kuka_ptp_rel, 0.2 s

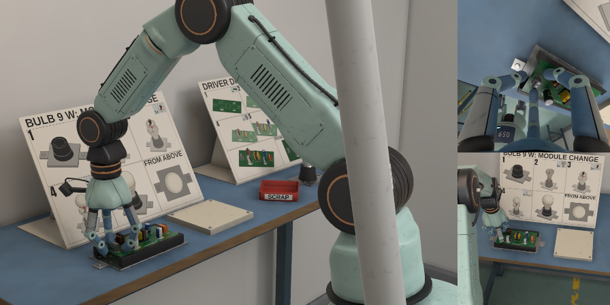R joints 11 31 97 -1 43 101, 484 -113 38, -1 -4 -100, -37 -93 4, 35, tips 0 -21 147, 24 14 146, -24 14 146. Torso joints 215. Camera -195 1038 607, 34 -90 -27, -94 -35 0

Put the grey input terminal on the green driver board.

PTP_REL {A1 0.04, A2 -1.24, A3 -0.14, A4 0.02, A5 1.37, A6 -0.07}
GRIP(34.0)
SET_index({index_x -4.1, index_y -2.2, index_z -0.4})
SET_middle({middle_x 2.8, middle_y -1.2, middle_z -0.4})
